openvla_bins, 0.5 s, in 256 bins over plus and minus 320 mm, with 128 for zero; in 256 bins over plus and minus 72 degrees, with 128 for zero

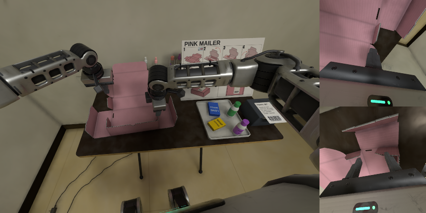R -14 -1 558, -5 40 92, 17 91 -39, 66. L -254 -75 588, -4 43 90, -99 13 -11, 0. Base. Head -12 50. Camera 513, 0 -64 -76

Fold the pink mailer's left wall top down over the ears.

128 128 128 128 128 128 153 128 128 128 128 128 128 0 128 128 128 128 128
